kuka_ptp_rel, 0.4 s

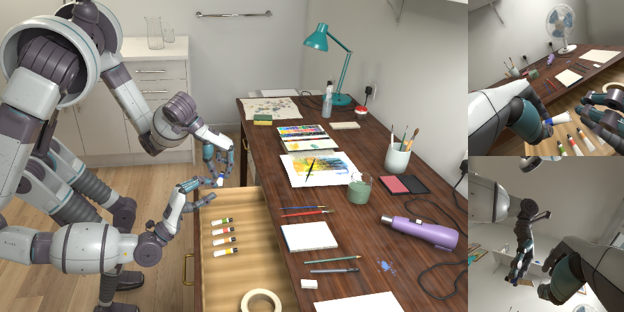R joints -7 26 7 112 7 53 25, 479 -307 234, 91 41 2, -2 -1 100, 28, tips 22 33 153, 30 82 155, 6 82 154. L joints 48 -1 -55 121 -10 -103 50, 519 -219 235, 4 -15 -99, -99 10 -6, 3, tips 21 -41 153, 24 -74 155, 9 -55 79. Torso joints 443. Camera 461 -1158 863, 9 85 -51, 99 -11 0

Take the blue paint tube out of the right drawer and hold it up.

R: PTP_REL {A1 0.72, A2 -0.36, A3 -0.70, A4 0.17, A5 -0.30, A6 -0.71, A7 -0.36}
R: GRIP(28.1)
L: PTP_REL {A1 2.41, A2 -0.04, A3 -2.20, A4 -0.55, A5 -0.01, A6 -2.82, A7 5.49}
L: GRIP(0.0)
